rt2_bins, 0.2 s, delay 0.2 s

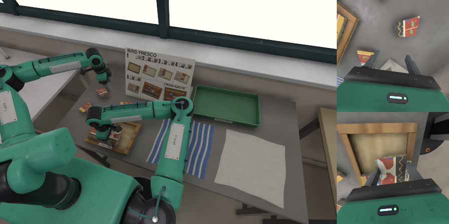R 336 132 52, 0 -1 -100, -99 -16 0, 75. L 619 293 113, 1 0 -100, 87 49 0, 74. Base. Camera 95 -302 838, 51 21 -84, 31 -95 -4

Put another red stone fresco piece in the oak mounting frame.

0 127 129 125 128 128 128 89 128 128 128 128 128 128 84 128 128 128
